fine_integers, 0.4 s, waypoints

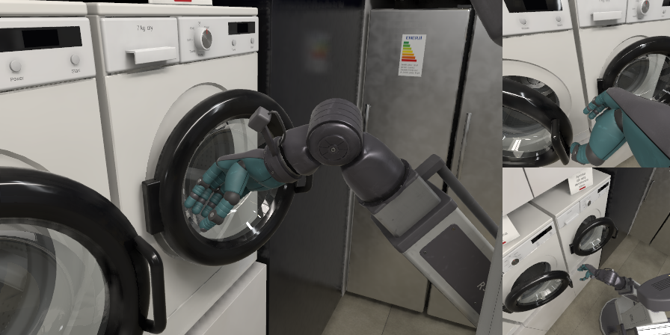R 217 515 1415, -7 70 -71, 100 10 0, 55, tips 15 12 122, 21 83 123, 4 82 123, -13 83 119, -27 84 106. Camera -349 607 1686, 90 -27 -34, -29 -96 0
21673,51489,141542,-16666,-18410,-6831,5498,1471,1243,12214,2078,8280,12266,420,8201,12329,-1277,8255,11935,-2737,8408,10578

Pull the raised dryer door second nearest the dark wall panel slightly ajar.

done
